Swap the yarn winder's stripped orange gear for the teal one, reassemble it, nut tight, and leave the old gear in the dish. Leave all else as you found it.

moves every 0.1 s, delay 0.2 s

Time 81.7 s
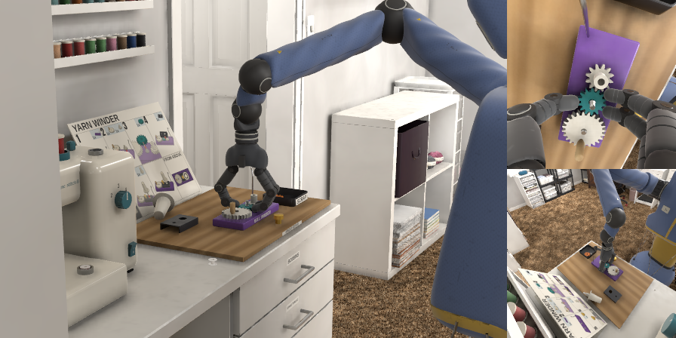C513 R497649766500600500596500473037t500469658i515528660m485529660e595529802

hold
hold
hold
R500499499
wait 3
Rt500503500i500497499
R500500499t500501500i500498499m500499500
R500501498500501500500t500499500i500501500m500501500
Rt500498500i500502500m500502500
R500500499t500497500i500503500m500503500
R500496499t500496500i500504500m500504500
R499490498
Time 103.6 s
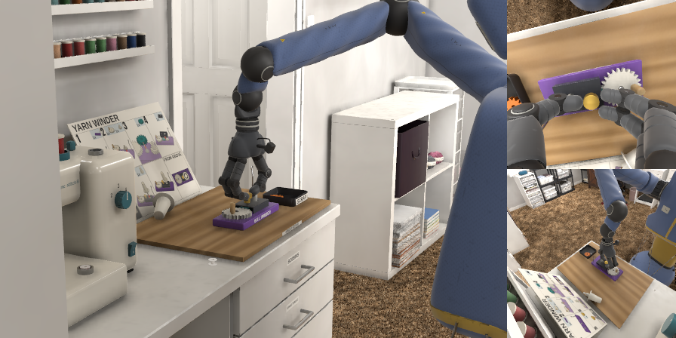C513 R497641766500600500448500415025t500475658i515523660m485523660e598522799

R500498500500454500500t500500501
R500498499501451500500
R500499498500448500500
R500499498500447500500e499485488
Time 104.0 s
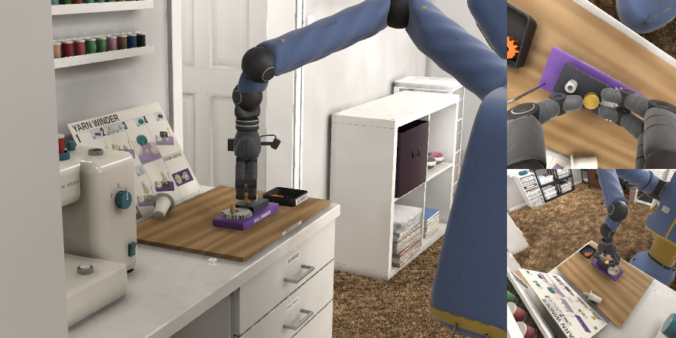C513 R497641766500600500514500401026t500475658i515524660m485523660e598517796

R500498498500448501500
R500498498500448501500
R501499499501448500500e498485485
R500499499501447500500
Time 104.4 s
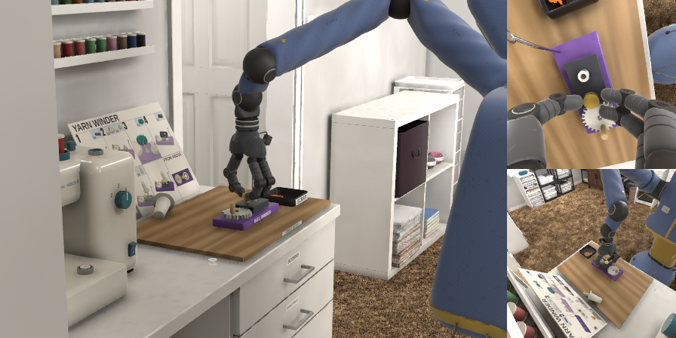C513 R497641766500600500578500438026t500475659i515524660m485523660e598510790

R500498498500448500500e497483481
R500498499500448500500
R500498499500448500500
R500498499500446501500
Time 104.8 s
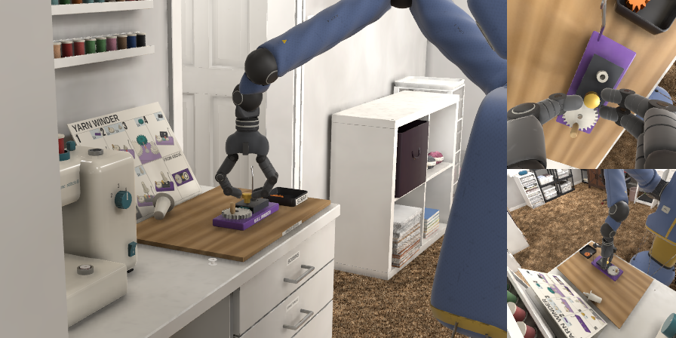C513 R497641766500600500600500509026t500475659i515524660m485523660e597502782

R500499499500445501500e496485479
R500498499500445500500
R500498498501445500500
R500499499501446500500
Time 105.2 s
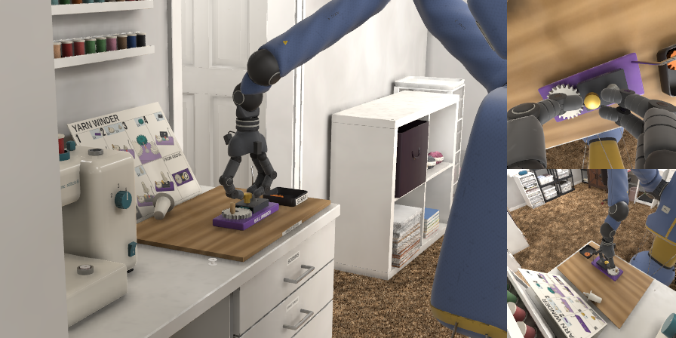C513 R497641766500600500564500577026t500475659i515524660m485523660e596495773

R501501499500446500500t500505500i500495500m500495501
R500502499500447500500
R500503499500451500500t500505500i500495500m500495500e494499493
R500501499500468500500t500499499i500499499m500499499
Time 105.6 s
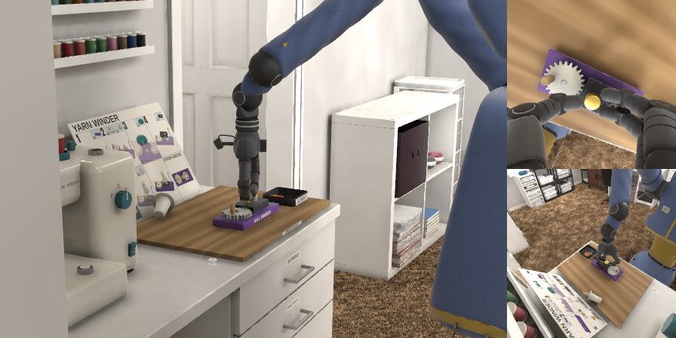C513 R497641766500600500490500600022t500477659i515522660m485521660e593490763

R500500500t500502498i500498498m500498498
R500500499500498501500t500505497i500496498m500496498
Rt500507497i500496498m500496498
hold
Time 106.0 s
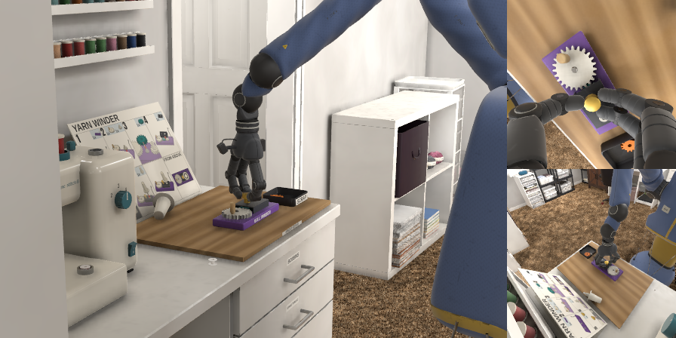C513 R497642766500600500454500589018t500478658i515518659m485518659e593490763

R499499499500503500500i500497498m500495498e498506506
R499499499500520499500t500508496i500495498m500494498e504519531
R500499500500540500500e506527543
R500499500500551500500t500508497m500493498
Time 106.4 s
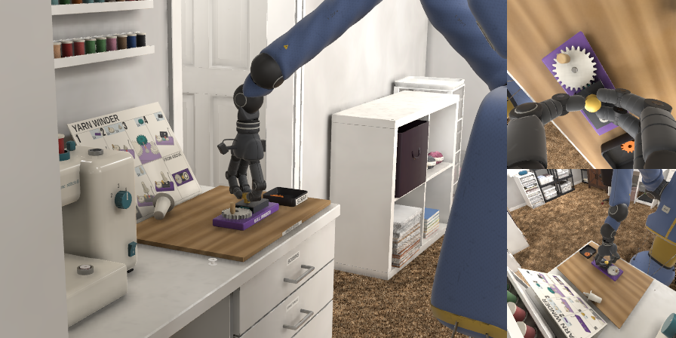C513 R497642766500600500458500591015t500480658i515517658m485518659e594493767

R500499500500554500500
R500499499500555500500
R501499499499554500500
R501500499499554499500
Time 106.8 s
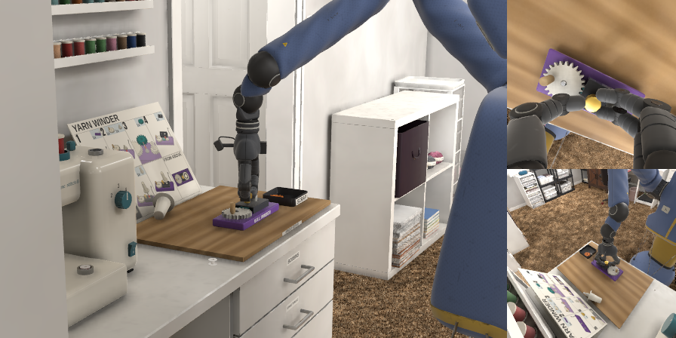C513 R497642766499600500528500596015t500480658i515516659m485518660e596501780

R501499499500553499500e499519518
R501499499500554500500
R502500498500554500500e500519517
R502500498500553500500
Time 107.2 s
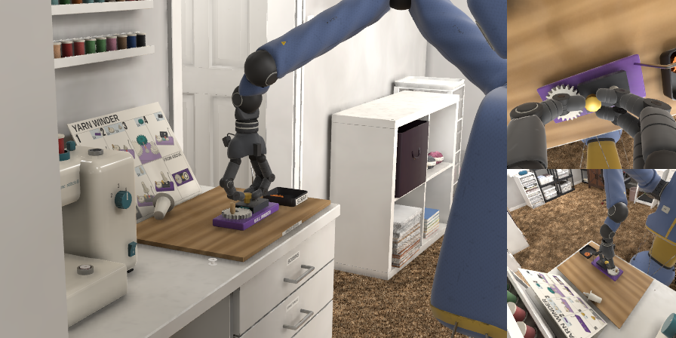C513 R497642766500600500587500549015t500480658i515516659m485518660e597509789

R502500498500553500500
R502499498500553500500e499520515
R502500497500551500500
R501500497500551500500
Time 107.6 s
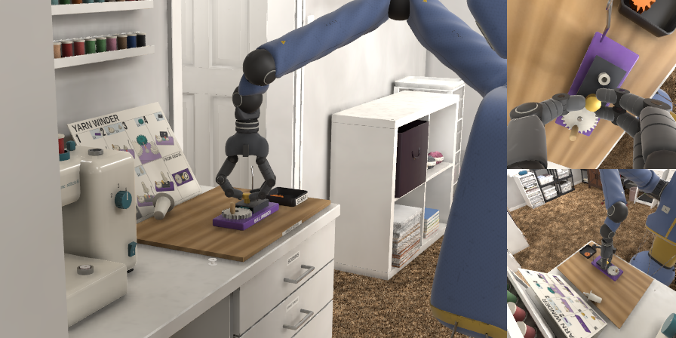C513 R497642766499600500596500474014t500480659i515516659m485517660e598516795

R501500497500551500500e497519511
R501500497500551499500
R501499496500550499500
R500500497500551500500e498518509
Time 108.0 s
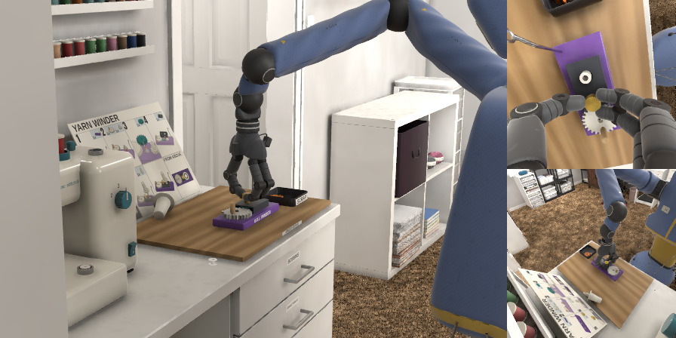C513 R497642766499600500553500415014t500480659i515516659m485517660e597523800

R500500497500551500500
R500499497500551500500
R499500497500551500500e498516508
R499500497500550500500
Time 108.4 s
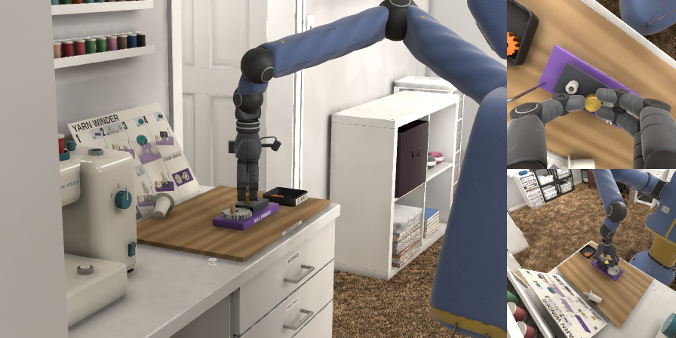C513 R498642766500600500482500402014t500480659i515516659m485517660e597530804

R499499497500550500500
R499500498500551500500e497516506
R499500498500551500500
R499499498500550500500
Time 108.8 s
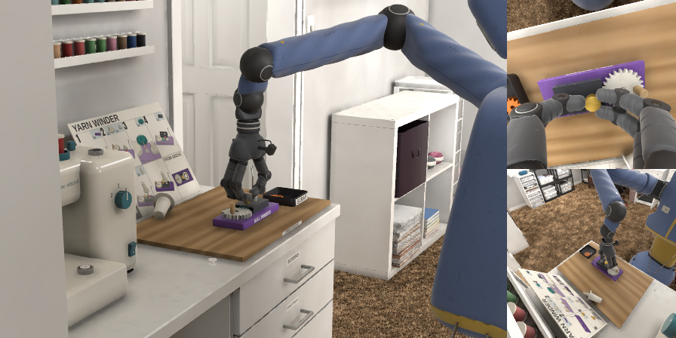C513 R498642766500600500421500439014t500480658i515516659m485517660e597536807

R499500498500548500500e497513504
R498500499500545500500t500507496m500495498e498505501
R499499499500530500500t500503498i500498499m500498499e498496497
R499498499t500499500i500501500m500501500e500489495
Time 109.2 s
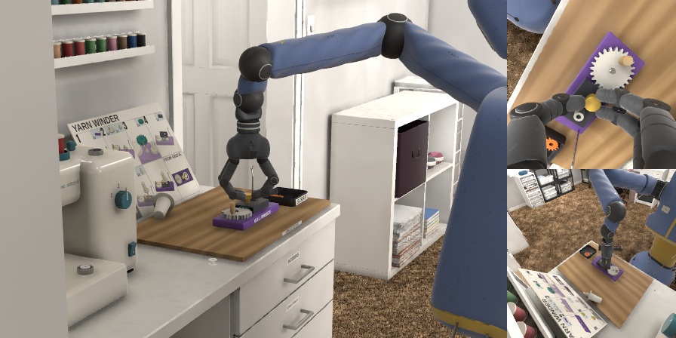C513 R498642766500600500400500505014t500480658i515516659m485517660e596540808

R499497499500487500500t500498500i500502500m500502500e501480491
R499496499500467500500t500498500i500504500m500503500
R500495499500455500500t500497500i500504500m500505500e501483491
R500496499500451500500e501485492
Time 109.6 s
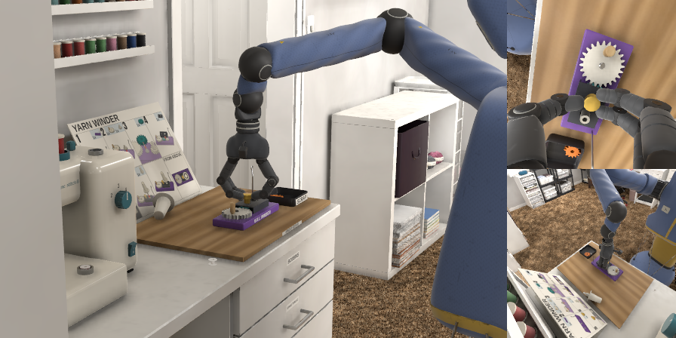C513 R497642766500600500401500511019t500477659i515517659m485518660e597533805

R500496499500449500500t500498500i500502500m500502500e500485492
R500497498500449500500t500499500i500502501m500502500e499487492
R500498498500449500500t500501500i500502501m500501500
R500499499500452500500t500501500i500502501e499488491
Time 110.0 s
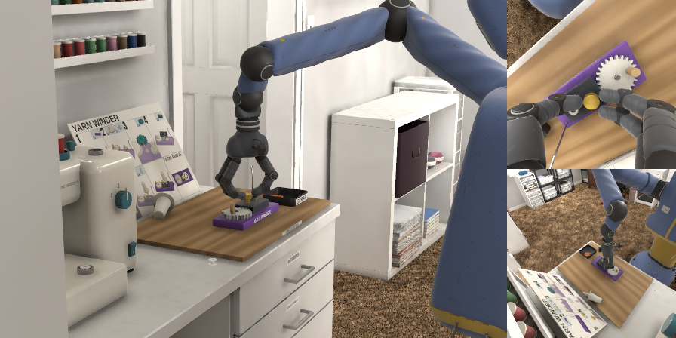C513 R497641766500600500418500443025t500474659i515521659m485522660e597526802

R500499499500454500500
R500498498501453500500e499494495
R500499499501451500500
R500498499500449500500
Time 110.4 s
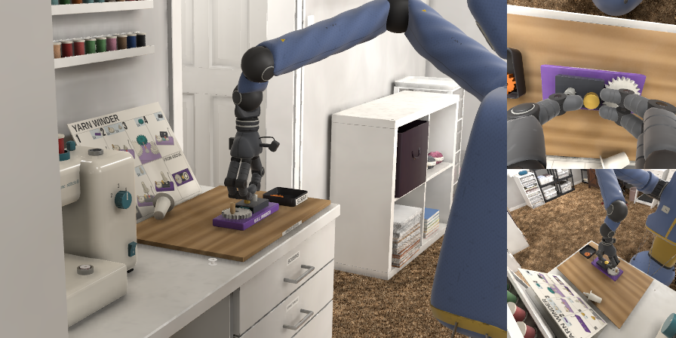C513 R497641766500600500474500404026t500475659i515523660m485523660e598521799

R500498499500448500500e499485488
R500498498500447500500
R500498498501447500500
R500499499500448500500e498484486
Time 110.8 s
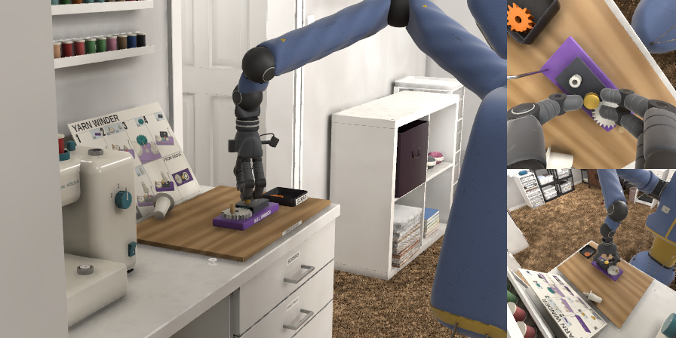C513 R497641766500600500546500411026t500475659i515523660m485523660e598515794

R500499499500448500500
R500498499500447501500
R501498498500448501500e498485484
R501498499501448500500
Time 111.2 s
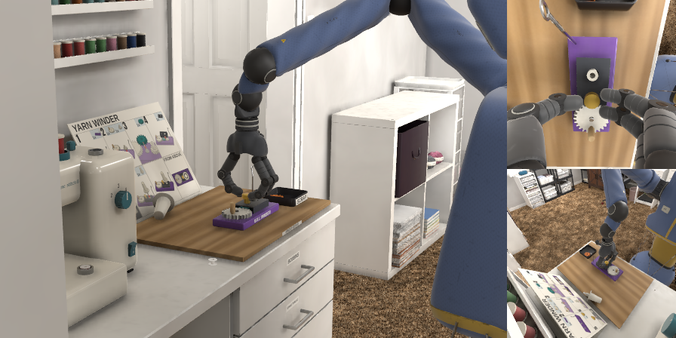C513 R497641766500600500595500468026t500475659i515523660m485523660e597508788

R500498499501447500500
R500499498500446500500
R500498499500445500500e496485480
R500499499500445500500
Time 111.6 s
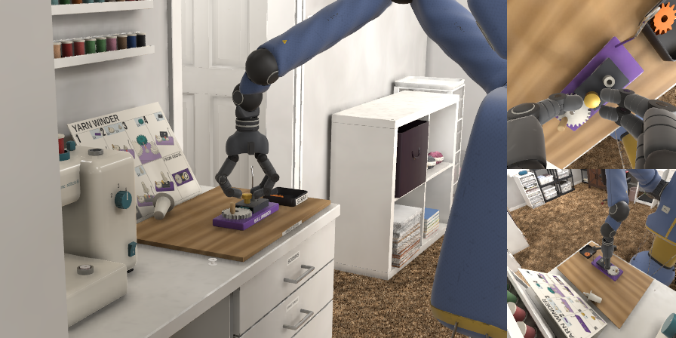C513 R497641766500600500590500543026t500475659i515523660m485523660e597500780

R500498499500445500500
R500499498500445501500e495487477
R500499499500445501500
R500500498500445500500t500505500i500495500m500495500
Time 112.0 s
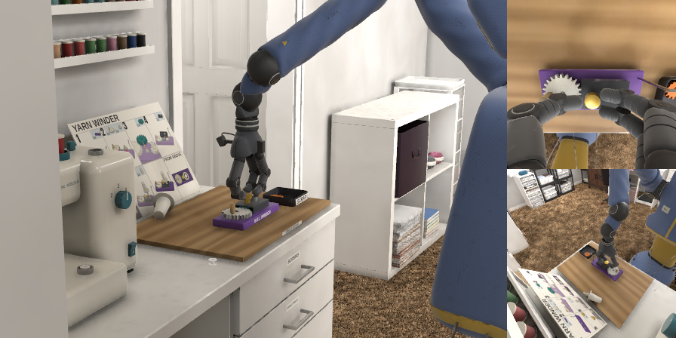C513 R497641766500600500532500595026t500475659i515523660m485523660e595493769

R500501499500447500500e493497487
R500503499500452500500t500505500m500495500e496502498
R500502500500469500500t500499500i500501500m500500499
R500500500500487500500t500502498i500499499m500499499
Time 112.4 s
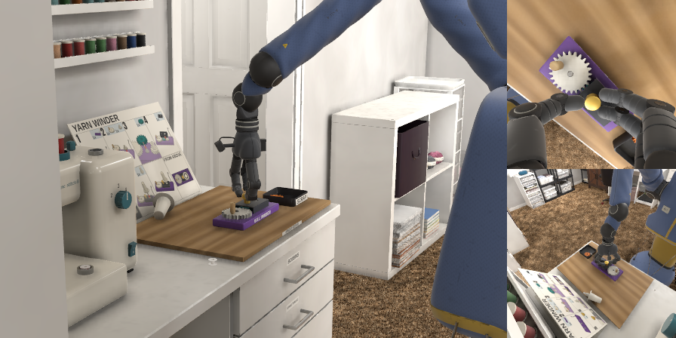C513 R497642766500600500456500590018t500479659i515519660m485520660e593490763

Rt500505496i500497498m500497498
Rt500508496i500494498m500494498
R500499499500503501500i500495498
R499499499500521501500t500508497i500496499m500494498e504516529
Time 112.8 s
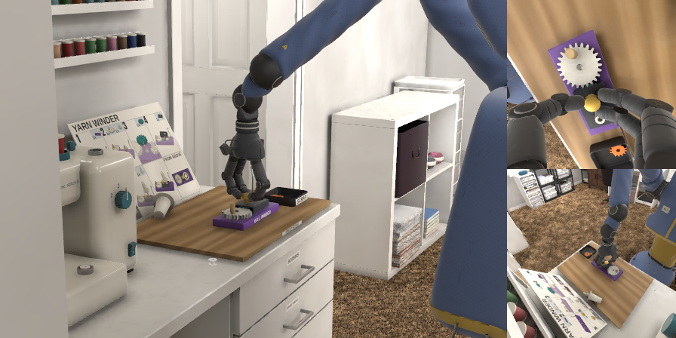C513 R497642766500600500439500579017t500479658i515517659m485519659e593490762

R500498499500542500500i500496499m500494498e507528546
R500499500500554500500t500508497m500493498
R500499500500556499500m500492497
R501499499500556499500m500493497
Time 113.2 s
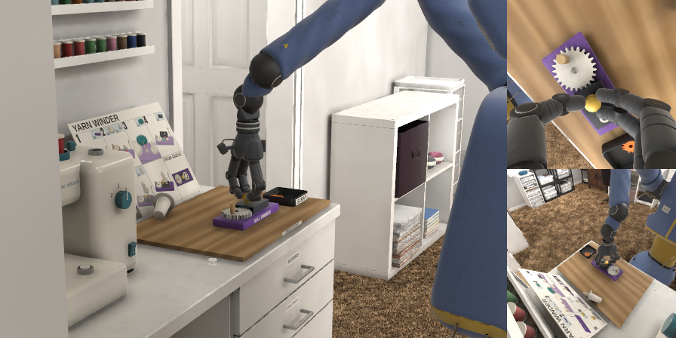C513 R497642766499600500473500596014t500480658i515515659m485518659e596498775

R501499499500556500500i500496498
R501499499500555500500
R501499499500553500500
R502499499500552500500e499519517
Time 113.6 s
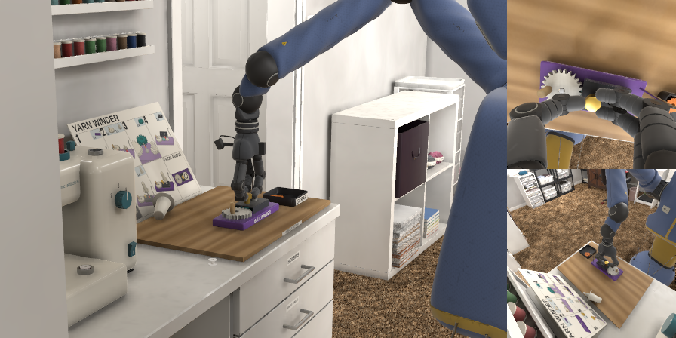C513 R497642766500600500551500586014t500480658i515515659m485518660e597506785

R502499498500553500500
R502499498500553500500
R502499498500553500500e499519515
R502499497500553500500
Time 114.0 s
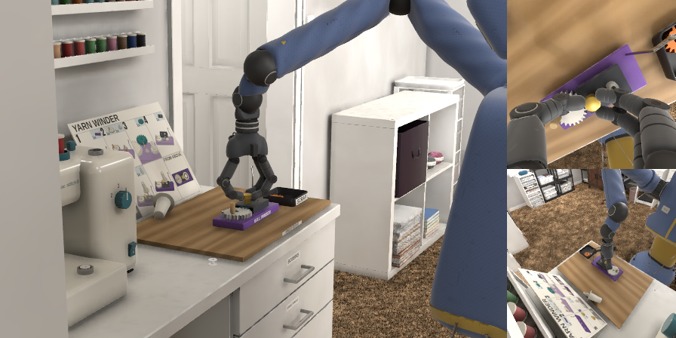C513 R497642766500600500596500527014t500480659i515515659m485517660e597513793

R501499497500553500500
R501500497500552500500e498519512
R501500497500552500500
R501499497500552500500
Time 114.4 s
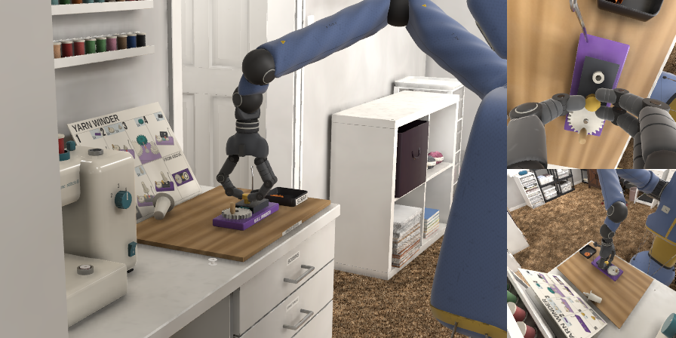C513 R497642766500600500588500452014t500480659i515515659m485517660e598520798

R500499497500553500500e497519510
R500499497500553500500
R500499497500551500500
R500499497500550500500e497517508
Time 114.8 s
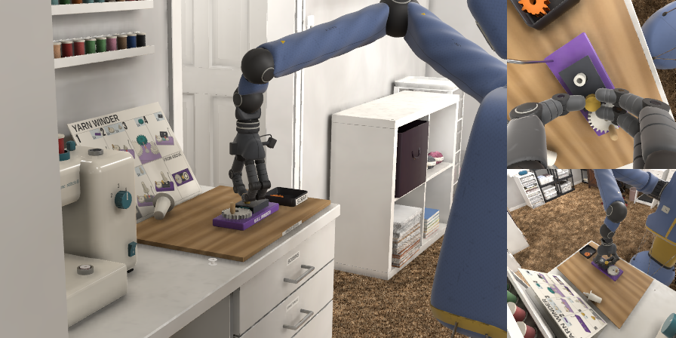C513 R497642766500600500531500405014t500480659i515515659m485517660e598527803

R499499497500550500500
R499499497500550500500e496516506
R499499497500550500500
R499499498500551500500e497514505
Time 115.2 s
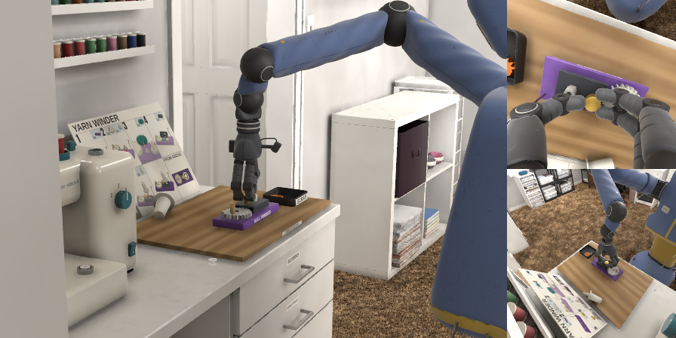C513 R498642766500600500460500408014t500480659i515515659m485517660e597533806

R499499498500551500500
R499499498500550500500
R499500499500549500500e497513504
R498499499500548500500e499498498
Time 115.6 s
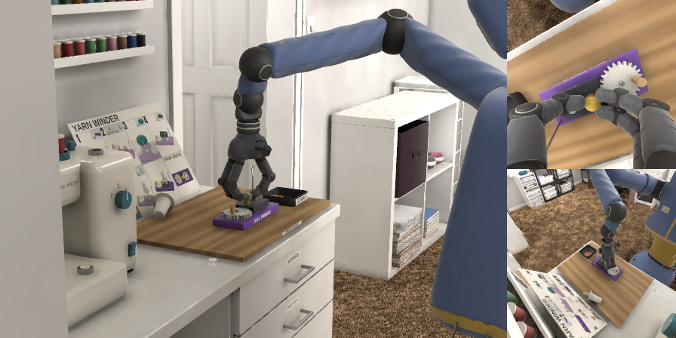C513 R498642766500600500409500459014t500480659i515515659m485517660e596539808

R499499499500542500500t500506497i500498499m500496498e499493496
R499499499500526500500t500502500i500499500m500499500e501492497
R499498500500505501500t500499500i500501500m500501500e501487495
R499496500500481500500t500498500i500502500m500502500e502480491
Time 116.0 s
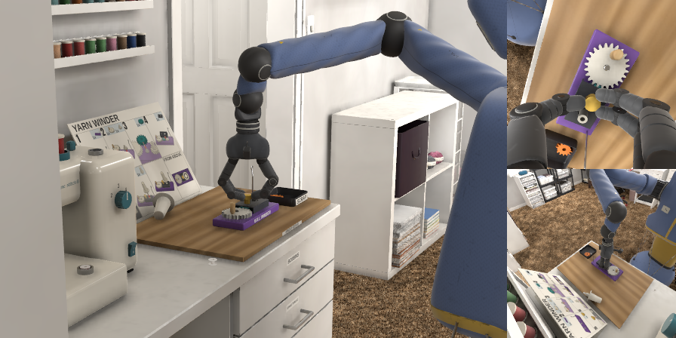C513 R498642766500600500402500521014t500480658i515515659m485518660e596537807

R499495499500463500500t500497500i500504500m500504500e501481490
R499495499500453500500t500497500i500504500m500504500e501484492
R500496499500450500500t500497499e501486493
R500498499500449500500e500487492
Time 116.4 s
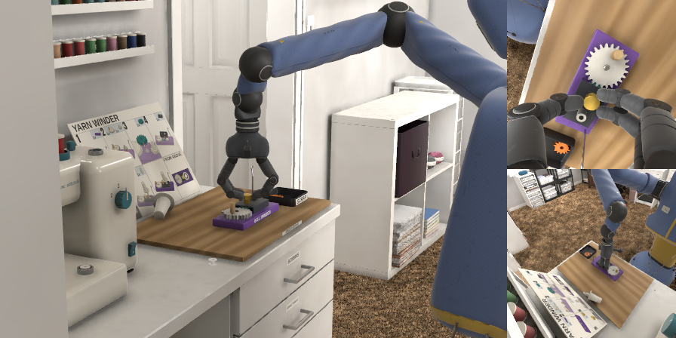C513 R497642766500600500401500489021t500476659i515518659m485520660e597529804

R500498498500449500500t500500499i500503500m500501500
R500498498500450500500t500501500i500503501m500501500e500486491
R500498499500452500500e499490493
R500498498500454500500
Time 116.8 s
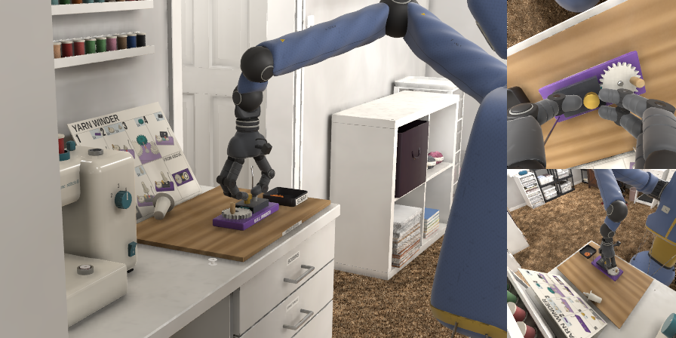C513 R497641766500600500434500425026t500474658i515521659m485522660e598523800

R501499499501453500500
R500498499501450500500
R500498499500448500500
R500499498500448500500e499487489
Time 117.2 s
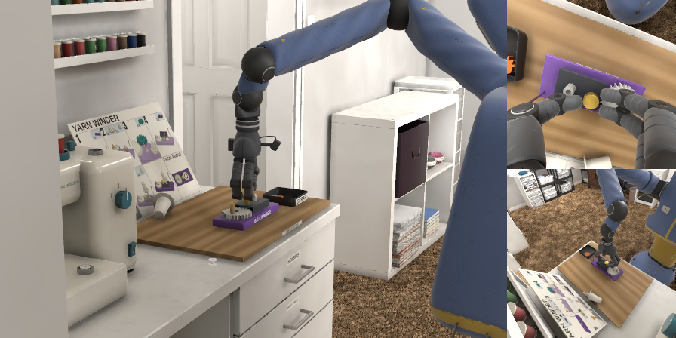C513 R497641766500600500497500400026t500475658i515523660m485523660e598518797

R500499499500448500500
R500498498500448500500e498484485
R500498498500448500500
R500498499501447501500
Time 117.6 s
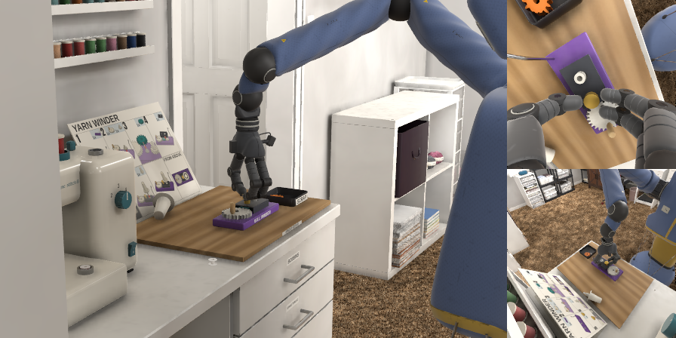C513 R497641766500600500567499425026t500475658i515523660m485523660e597511791

R500498499501448501500e498485484
R501499499500448500500
R500498499500447500500
R500499499500446500500e496484480
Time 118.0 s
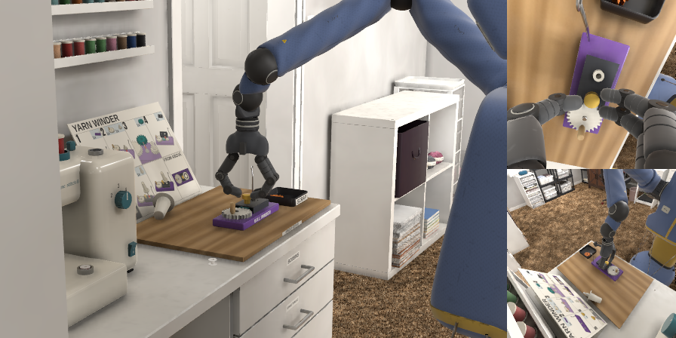C513 R497641766500600500600500492026t500475658i515523660m485523660e597504784

R500498499500445500500
R500498498500445500500
R500498498500445501500
R500499498500445501500e495486477
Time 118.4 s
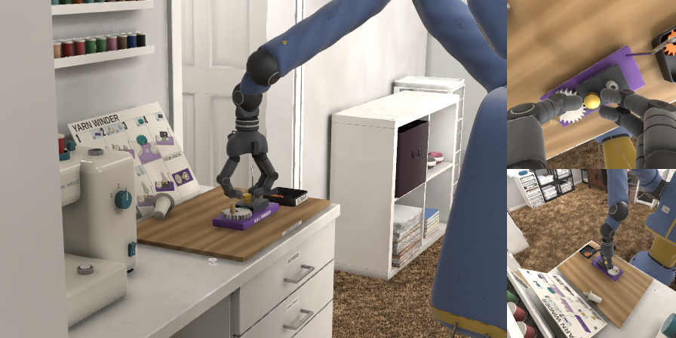C513 R497641766501600500576500565026t500475658i515523660m485523660e596497775

R500499499500446500500
R500499499501448500500
R500500499501450501500t500506500i500495500m500495500e495496487
R500502499500450500500e497501497
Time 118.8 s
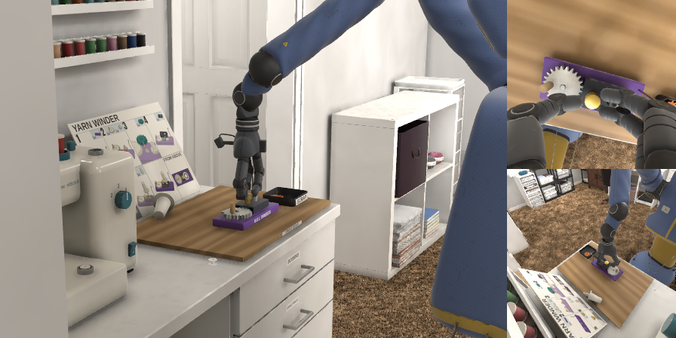C513 R497641766500600500508500600026t500475658i515523660m485523660e594491764

R500502500500453500500i500495500m500495500e497505503
R500501499500470500500t500499500i500501500m500500499
Rt500502498i500499499m500499499
Rt500505497i500497498m500496498
